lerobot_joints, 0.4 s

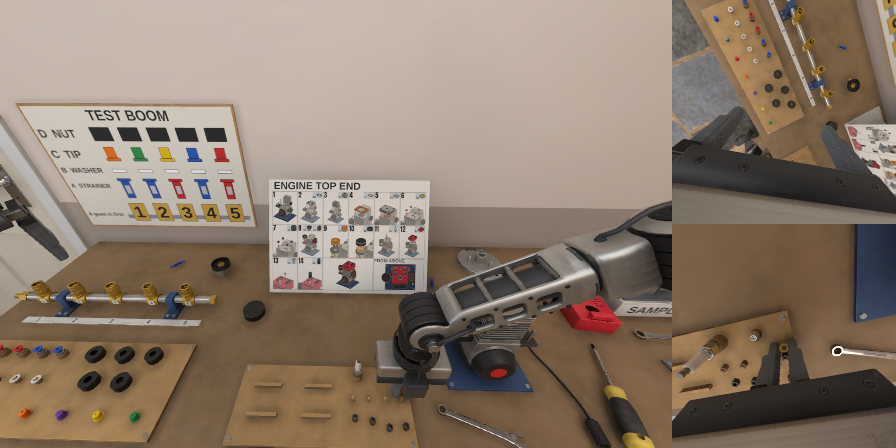R joints 86 43 -123 119 -112 61 93, 330 -168 20, 0 1 -100, -18 -98 -1, 12. L joints 136 75 -119 116 -88 91 -99, 410 362 312, 27 11 -96, 66 -74 10, 110. Torso joints 445. Base. Camera 127 -14 538, 82 -13 -55, -16 -99 0
{"right_j1.pos": 86.3, "right_j2.pos": 43.4, "right_j3.pos": -122.7, "right_j4.pos": 119.2, "right_j5.pos": -111.8, "right_j6.pos": 60.8, "right_j7.pos": 92.8, "right_grip.pos": 11, "left_j1.pos": 136.0, "left_j2.pos": 74.9, "left_j3.pos": -119.2, "left_j4.pos": 116.3, "left_j5.pos": -88.2, "left_j6.pos": 90.6, "left_j7.pos": -99.2, "left_grip.pos": 100, "t1.pos": 445.2, "forward.pos": 0.0, "left.pos": 0.0, "turn_left.pos": 0.0}

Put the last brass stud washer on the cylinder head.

{"right_j1.pos": 92.3, "right_j2.pos": 47.5, "right_j3.pos": -121.9, "right_j4.pos": 122.7, "right_j5.pos": -106.2, "right_j6.pos": 63.5, "right_j7.pos": 89.1, "right_grip.pos": 6, "left_j1.pos": 135.9, "left_j2.pos": 75.0, "left_j3.pos": -119.3, "left_j4.pos": 116.4, "left_j5.pos": -88.4, "left_j6.pos": 90.4, "left_j7.pos": -99.1, "left_grip.pos": 100, "t1.pos": 447.1, "forward.pos": -0.2, "left.pos": 0.0, "turn_left.pos": 0.0}
